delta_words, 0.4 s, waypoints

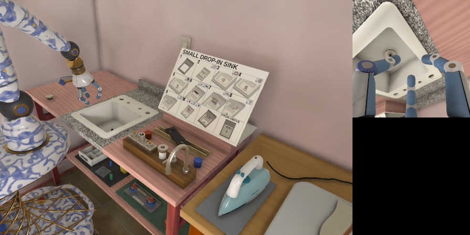R -381 539 1056, 16 96 22, 26 -26 93, 47, tips 0 -32 146, 27 15 147, -27 16 146. Base. Camera 1340, 3 51 86, 100 -6 0

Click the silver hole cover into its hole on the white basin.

R left 129 up 8 away 54 tipnear 3 ccw 25 tipleft 2t500501500i500500500m500500500 B500500500
